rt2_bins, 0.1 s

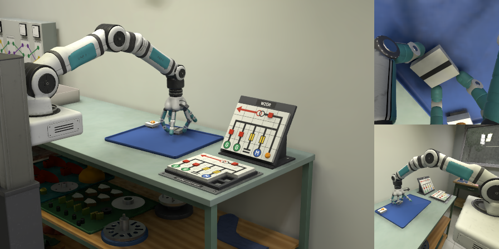R 761 55 888, 0 0 -100, -30 95 0, 60, tips 0 -38 147, 113 -37 129, 22 31 147, -22 31 147, -113 -36 129. Base. Camera -882 -1652 1574, 68 68 -27, 70 -71 -1

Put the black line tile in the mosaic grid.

0 128 128 128 128 128 128 169 128 132 128 131 127 124 126 125 129 130 124 128 129 128 128 128 128 128
